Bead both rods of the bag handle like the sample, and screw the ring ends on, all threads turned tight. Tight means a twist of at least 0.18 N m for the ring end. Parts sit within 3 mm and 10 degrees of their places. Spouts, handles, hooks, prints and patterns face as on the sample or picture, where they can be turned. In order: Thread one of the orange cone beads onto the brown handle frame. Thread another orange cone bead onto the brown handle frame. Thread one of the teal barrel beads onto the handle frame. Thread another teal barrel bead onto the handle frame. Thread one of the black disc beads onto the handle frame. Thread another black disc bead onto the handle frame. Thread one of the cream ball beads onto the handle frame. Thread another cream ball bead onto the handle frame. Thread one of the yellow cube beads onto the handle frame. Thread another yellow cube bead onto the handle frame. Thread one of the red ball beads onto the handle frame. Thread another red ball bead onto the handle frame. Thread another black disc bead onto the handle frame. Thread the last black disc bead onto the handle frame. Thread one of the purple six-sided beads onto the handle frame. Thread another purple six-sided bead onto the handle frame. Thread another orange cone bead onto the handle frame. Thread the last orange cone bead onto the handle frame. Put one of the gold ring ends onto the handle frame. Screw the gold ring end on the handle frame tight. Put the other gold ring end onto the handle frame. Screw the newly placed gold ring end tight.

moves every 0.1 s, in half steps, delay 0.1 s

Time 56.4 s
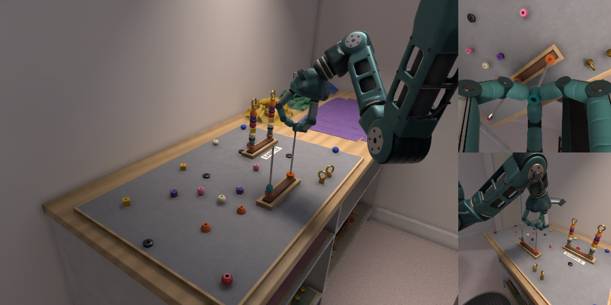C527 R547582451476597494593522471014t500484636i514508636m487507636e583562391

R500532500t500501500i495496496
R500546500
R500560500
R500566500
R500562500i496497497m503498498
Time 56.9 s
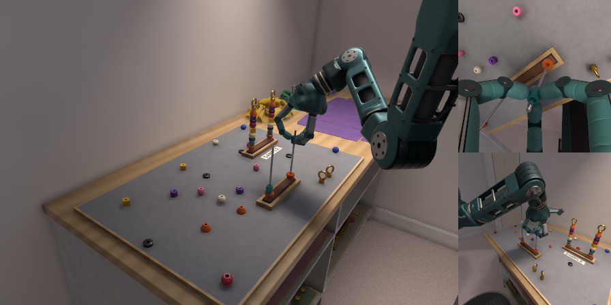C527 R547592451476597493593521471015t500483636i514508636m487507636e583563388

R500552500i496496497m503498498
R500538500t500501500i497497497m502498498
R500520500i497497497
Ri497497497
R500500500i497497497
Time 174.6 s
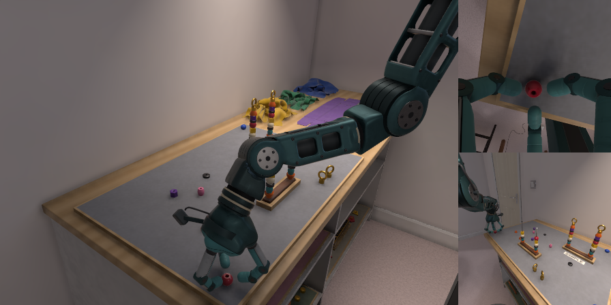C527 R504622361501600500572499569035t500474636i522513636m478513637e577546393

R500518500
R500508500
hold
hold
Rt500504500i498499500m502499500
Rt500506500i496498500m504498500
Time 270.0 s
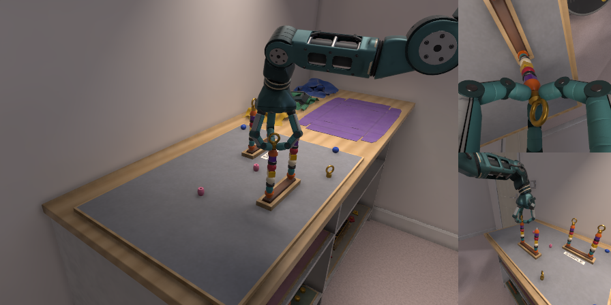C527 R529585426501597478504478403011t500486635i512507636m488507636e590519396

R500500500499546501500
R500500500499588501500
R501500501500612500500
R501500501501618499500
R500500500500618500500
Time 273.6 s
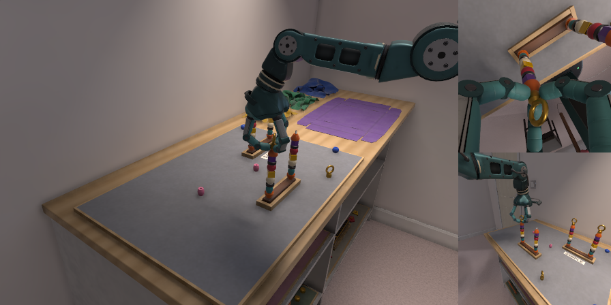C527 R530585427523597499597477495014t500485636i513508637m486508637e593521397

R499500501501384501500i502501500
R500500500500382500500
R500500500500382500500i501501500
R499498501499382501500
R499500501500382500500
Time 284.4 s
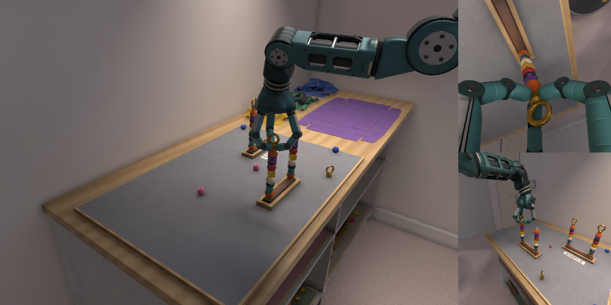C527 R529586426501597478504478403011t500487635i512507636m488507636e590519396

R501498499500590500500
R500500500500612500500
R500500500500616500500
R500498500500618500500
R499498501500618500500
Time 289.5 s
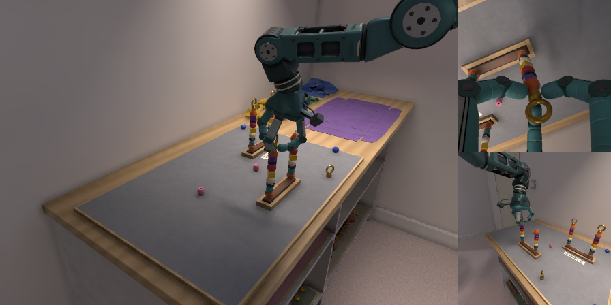C527 R529585427478597493406477474020t500482636i516509636m484509636e584511399

R499500499501382501500
R501500499501382501500t500500501
R501500499500382500500
R501500499501382499500
R500500500503408500500
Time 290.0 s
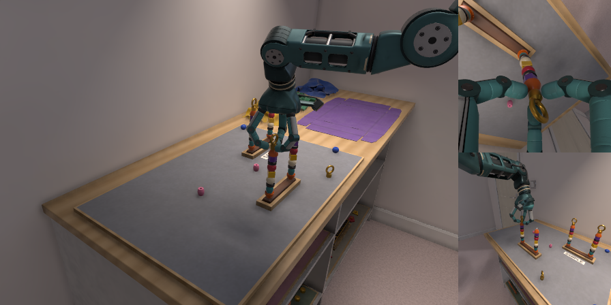C527 R529585426492597478467477408020t500482636i516509636m484509636e588516397

R501500501501452501500
hold
hold
hold
Rt500505500i496498501m504498500
hold
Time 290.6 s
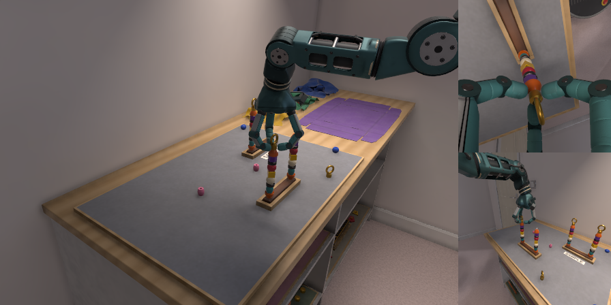C527 R529585426502597478508478403020t500482637i516509636m484509636e590519396

Rt500505500i496498500m504497500
Ri500500499m500500499
Rt500502498i496498497m504498497
Rt500504496i492495494m508496494
Rt500506495i489494493m510494493
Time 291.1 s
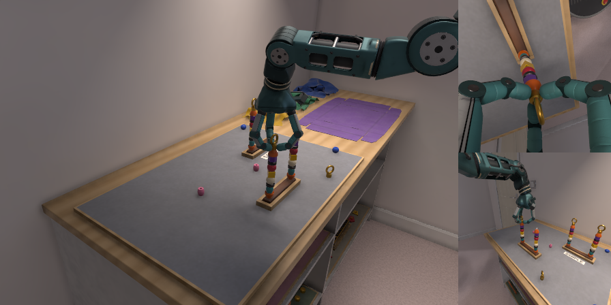C527 R530585426502597478508478403013t500486637i514508637m487508636e590519396

hold
R500500500500526500500i491495494
R501500499500570500500
R501500499499604499500
R500500500499616499500
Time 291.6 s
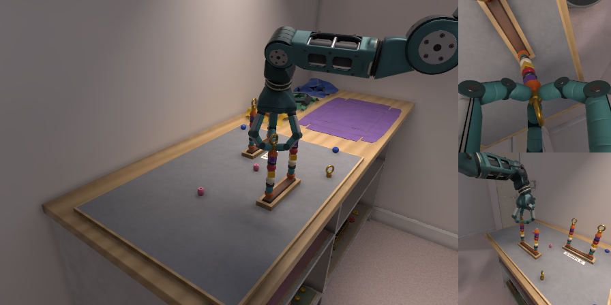C527 R529586426494597478477477405011t500487635i512507636m487507636e588517396

R499500501500618500500
R500500500500618500500
R500498500500618500500
R500498500500618500500
R499500501500618500500
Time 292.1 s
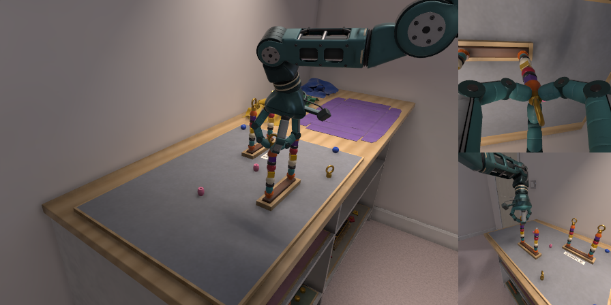C527 R529586426478597494406477473011t500487635i512507636m487507636e584510399

R499500501499618499500
R501500501499618499500
R501498501500618500500
R501500501501620501500
R500500503499620501500
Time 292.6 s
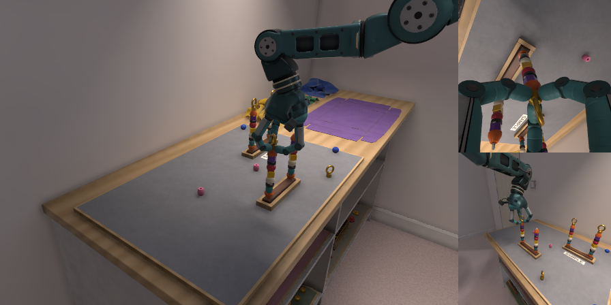C527 R529585427484597516431478568011t500487635i512507636m487507636e584509402

R500500503499618501500
R501500501500618500500
R501500501500618500500
R501500501500618500500
R501500501500618500500
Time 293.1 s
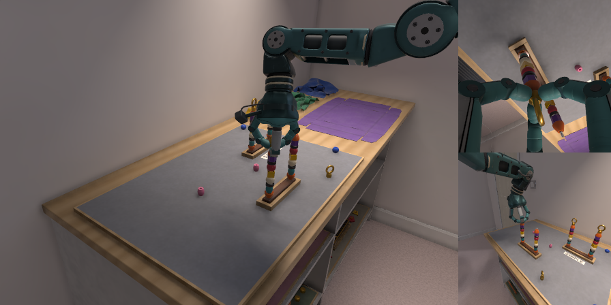C527 R529585427506597521526478594011t500487635i512507636m487507636e589515401

R503500500500618500500
R503500500501618501500
R503500500503618500500
R501502499500618500500
R500502500500618500500
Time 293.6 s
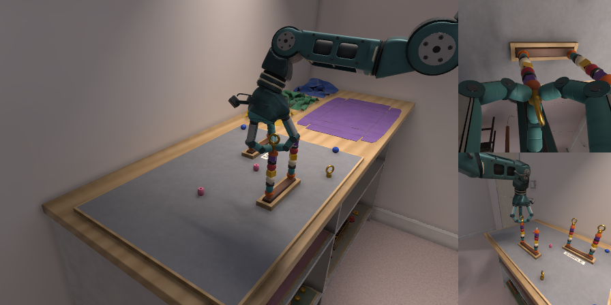C527 R530585427522597506594477524011t500487635i512507636m487507636e593521398

R500500500500594500500
R500500500500548500500t500504498m510494493
R501500499500514500500
R501500499t500503499i492496495m508495494
Ri494497496m507496495
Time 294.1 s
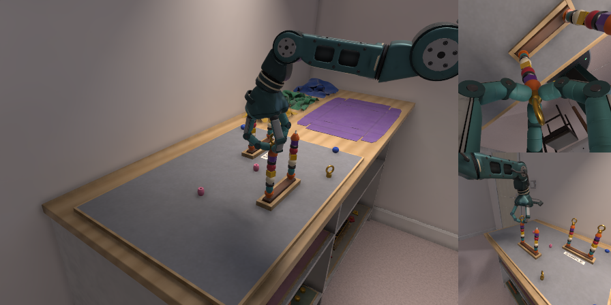C527 R530586427521598493594478472011t500487635i512507636m488507636e594522397

Rt500503499
Rt500502499i495498497m505497496
R500500500500496500500t500501500i498499499m502499499
R500500500500486500500t500499500i501500500m499500500
R500500500500452500500t500499500
R503500500500416500500t500498500i501501500m499501500
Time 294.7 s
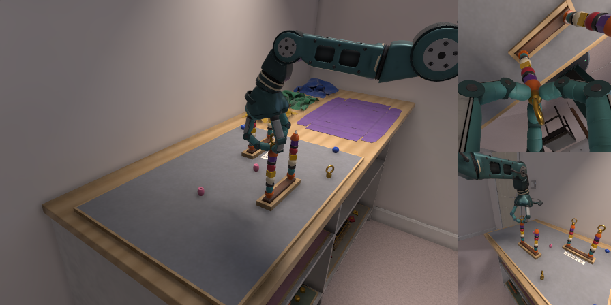C527 R530586427522598495595478476013t500486636i513508637m487508637e593522397

R501500501500392500500t500497500i502501500m498501500
R499500501500384500500m498501499
R499500501500382500500t500498499
R499500501500382500500
R499498501500384500500t500499500
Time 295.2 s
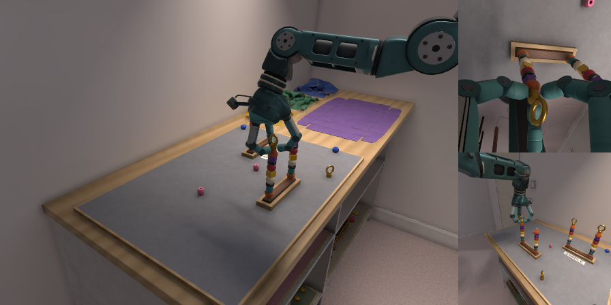C527 R530586427516597516570477568019t500482636i515509637m484509636e591518400

R500498500500384500500t500500501m500500501
R500500500500382500500t500500501i501500500
R500500500499382499500
R497500500499382499500
R499500501500384500500
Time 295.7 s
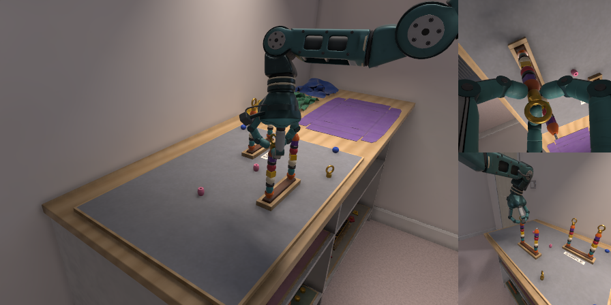C527 R529586428494597522476477594020t500482636i516509637m484509637e585510402

R500500500500382500500
R501500499500382500500
R499498499500382500500
R499498499500382500500
R499498499500382500500
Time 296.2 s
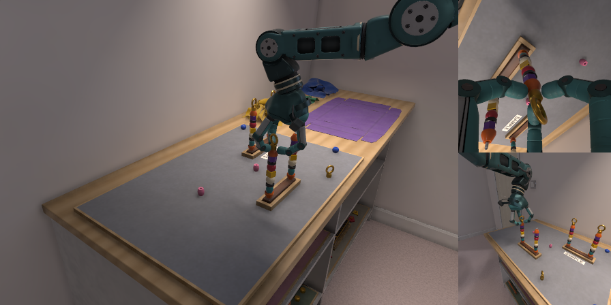C527 R529586427478597506406477525020t500482636i516509637m484509637e583508401

R500502497501384499500
R500502497501382499500
R501500499500382500500
R500500500500382500500
R500500500500382500500
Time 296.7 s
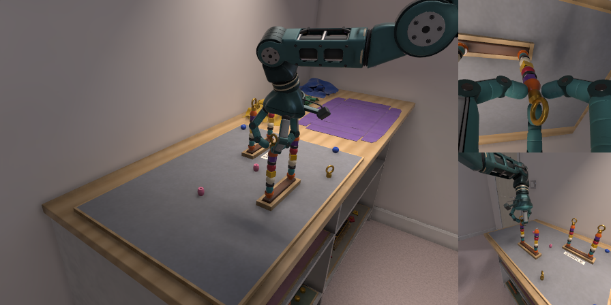C527 R529586427484597483432477431020t500482636i516509637m484509637e586514398

R500500497500382500500
R501500499501390501500
R503502500503430500500
R501500501
R500500500500496500500
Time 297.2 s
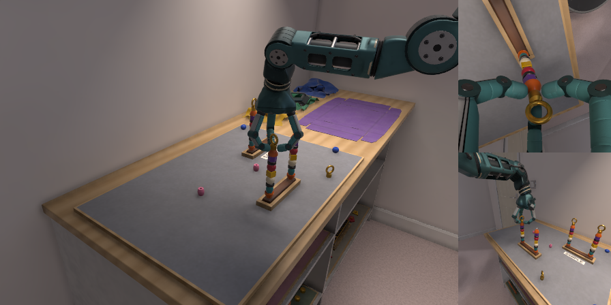C527 R529586426502598478506478403020t500482636i516509637m484509637e590519396

hold
R500500500
Rt500503500i497498500m503498500
Rt500505500i495497500m505497500
hold
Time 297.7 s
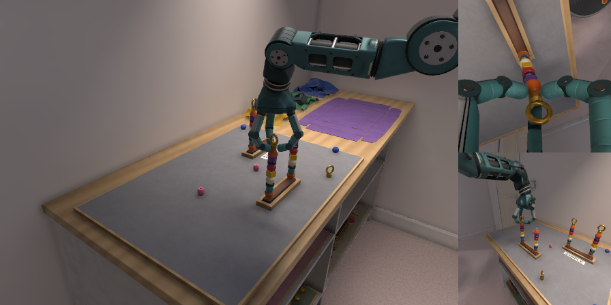C527 R529586426501597478506478403015t500484636i514508637m486508637e590519396

Rt500504500i495497499m505497499
Rt500503498i495497496m505497496
Rt500510492i486492487m514492487
Rt500516486i478487478m522488478
Rt500516486i477487477m523487477
R500498500500508500500t500515489i478487479m523487479
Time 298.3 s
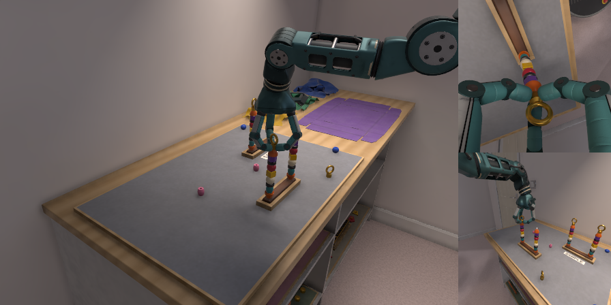C527 R529586426502597478506478403009t500488634i511507635m488507636e590519396

R501498499499546501500t500514491
R500498497499590501500
R499498499500612500500t500513492
R500498500499618499500
R500498500499618499500
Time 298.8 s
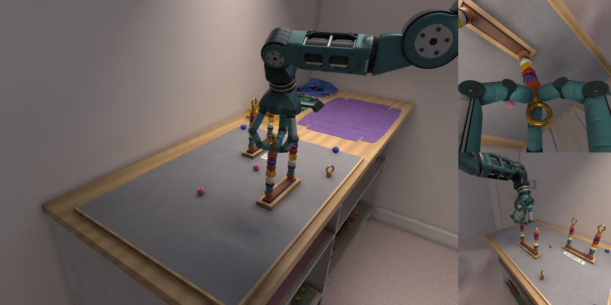C527 R529586426486597482440477423009t500489633i511507636m488507636e587515397

R500498500500620500500m523487477
R500498500500618500500
R499498501500618500500
R499498501500618500500
R499498501499618501500
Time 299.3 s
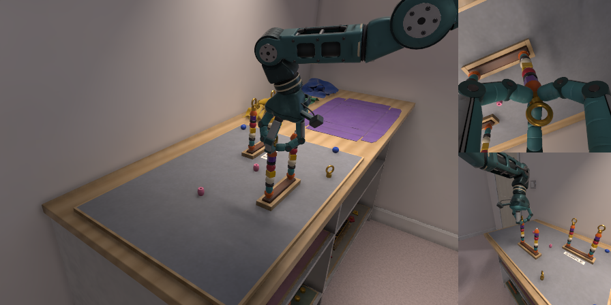C527 R529586427478597504404478515009t500488633i511507636m488507636e582508401

R500498503499618501500
R500498503500620500500
R501500501500620500500
R501500501500618500500
R501500501501618501500t500512493i477488478
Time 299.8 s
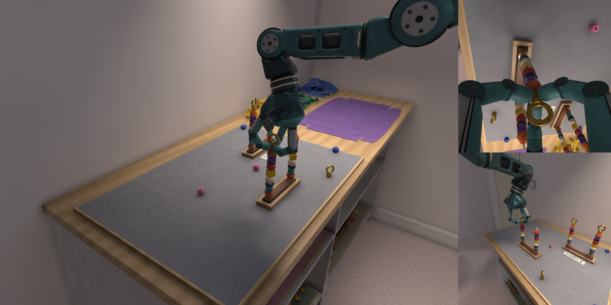C527 R529586427493597521465478591009t500488633i511507636m488507636e585510402

R500500503501618501500
R501500501500618500500i477488478m524487476
R501500501500620500500i477488478m524487476
R501500501501618501500i477488478m524487476
R501500501501618501500t500512494i477488478m524487476
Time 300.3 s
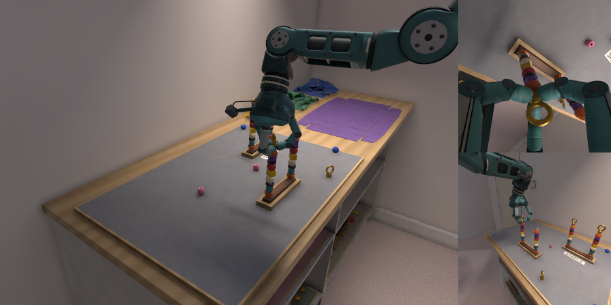C527 R530586427515597517562477575009t500488633i511507636m488507636e590517401

R503500500500618500500i477489478m524487476
R501502499500618500500i477489478m524487476
R501502499501618499500i477489478m524487476
R501500499501610499500i477489478m524487476
R501500499500572500500i477489478
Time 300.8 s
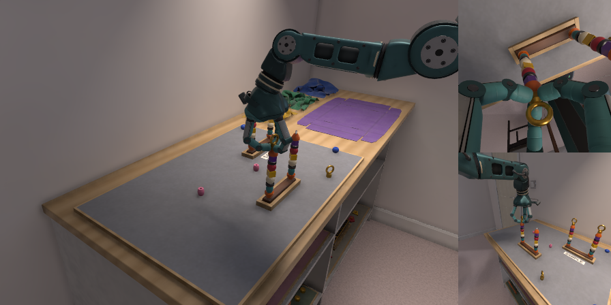C527 R530586427522597498597478494009t500488634i511506636m488507636e593521398

R501500499500530500500i477489477m524487475
Ri476489477m524487475
Ri476489477m524488475
Rt500509495i481491483m519490482
Rt500503498i492496495m508496495
Rt500499500i499500500m500500501
Rt500499500i501500500m499500500
Rt500498500i501501500m499501500
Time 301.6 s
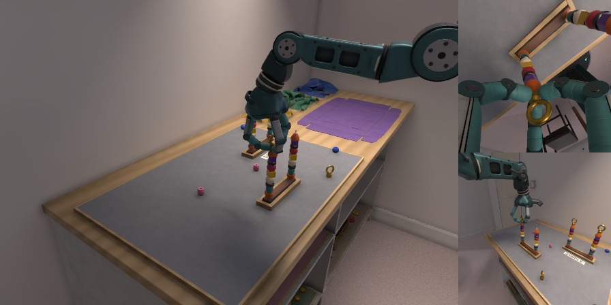C527 R530586426521597494594478473013t500486635i513508637m487508637e593522397

Rt500498500i502501500m498501499
Rt500494501i505503499m495503499
Rt500487501i510506499m489506499
Rt500487502
Rt500493501
Rm498501501
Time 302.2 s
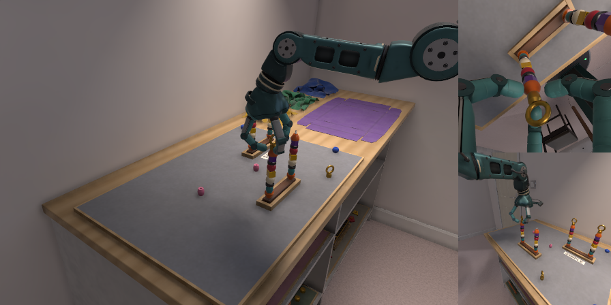C527 R530586427521597493594478473036t500473636i522513636m477513636e593522397

hold
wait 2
R500496500
R500478500
R500456500
R501434501501498501500
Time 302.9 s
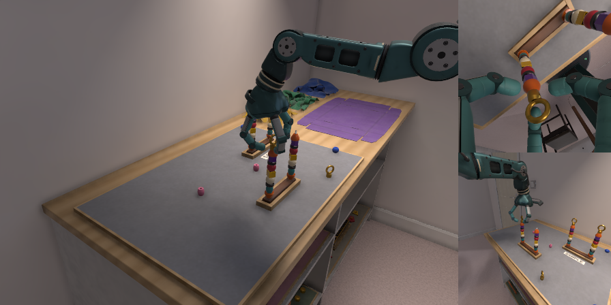C527 R530583427521597493594478473038t500473636i524514636m476514637e594522397

R507426505503496503500
R529444520501492504500
R553476539501490504500
R577502557502490506500
R588516566502488506500
